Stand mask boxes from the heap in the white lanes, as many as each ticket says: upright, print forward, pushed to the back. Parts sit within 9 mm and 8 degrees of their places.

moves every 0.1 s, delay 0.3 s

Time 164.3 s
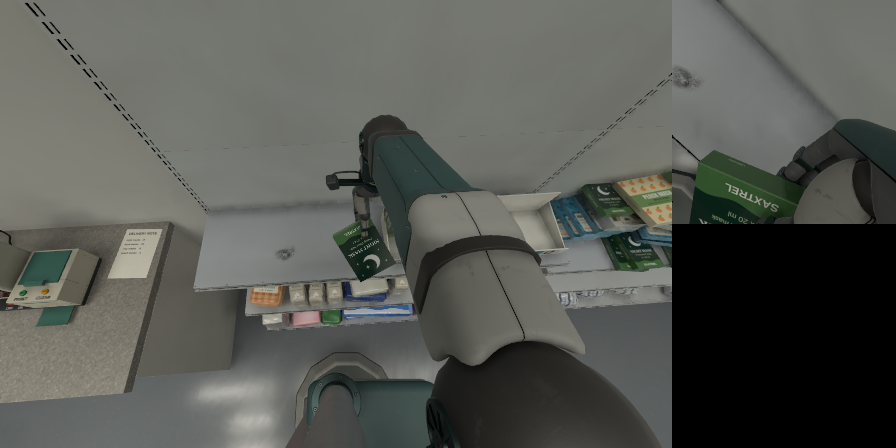C562 R512631315505580440493560580016t515531624i521562626m504562625e522543239 E590562

R493544500497517500500t502518494i500488495m500495498
R492551500496520499500t502515495i500489496m500496498
R491556499496522499500t502514496i499491497m500497499
R491557499497521498500t502515496
R494556503498518499500t502516496i499490497m500496499
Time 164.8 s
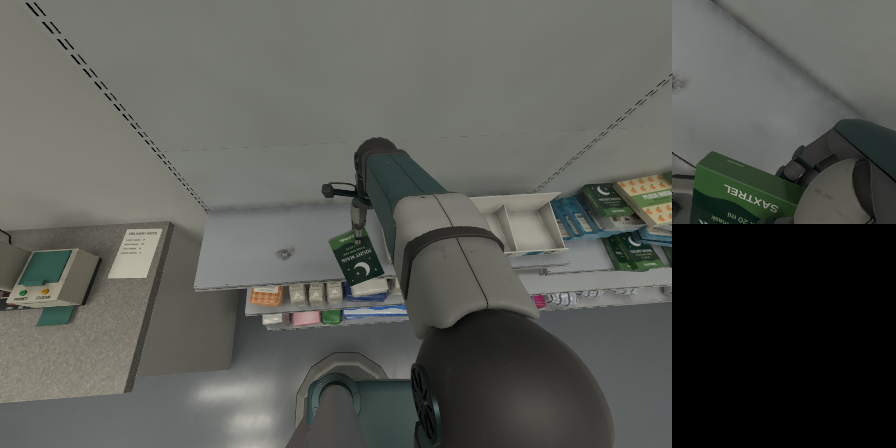C562 R509648315491577437513563576017t515530624i522562625m504562625e521549246 E590562

R499553508498514499500t502516495
R504545514499508499500
R507537517500504500500i499490497
R507528514501502500500
R505522509m500493497
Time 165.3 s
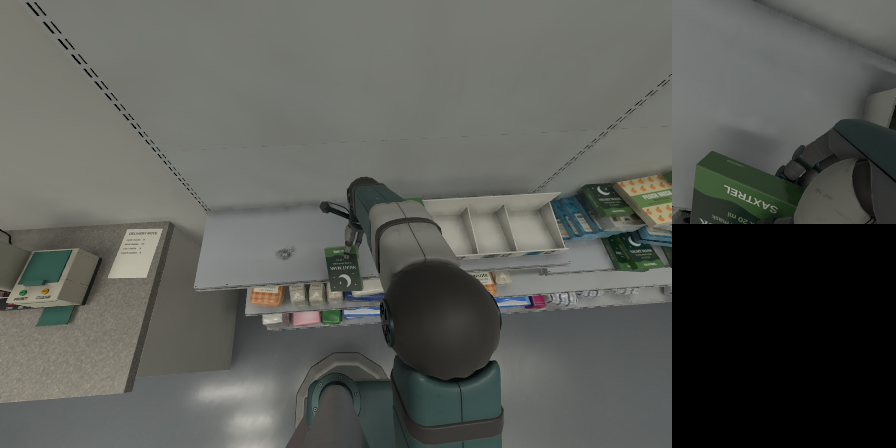C562 R506675317475575438535566566017t515530625i522562625m504562626e520561257 E590562

R501513504t507515496m500490495
R499505502
Rt510517496
hold
Rt508513497i499492497m500493497
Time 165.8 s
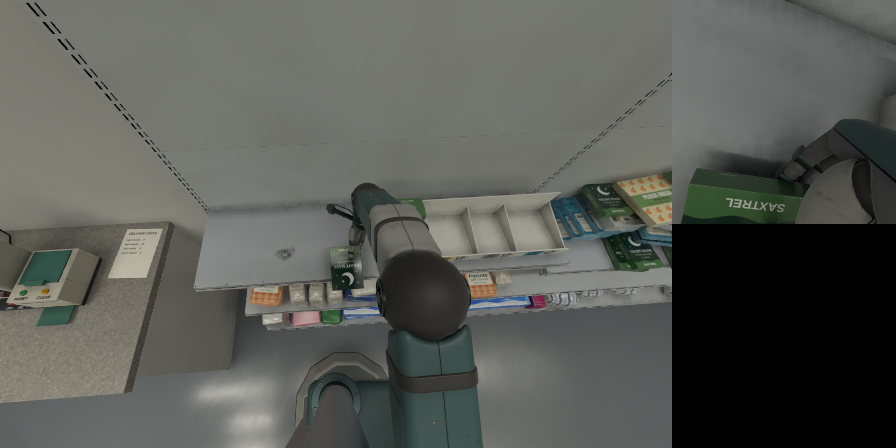C562 R509687323474574438536567565020t511529624i522562626m503566627e521574265 E590562

R499501501502501500500t502505499i500497499m500498499
R500501504t500499500i500501500m500501500
R502502507t500497500i500503500m500503500
R503502509501501500500t500496500i500505500m500505500
R504501510501502500500t503494500i499509500m500508499
R504499510t505494500i499509499m501505498
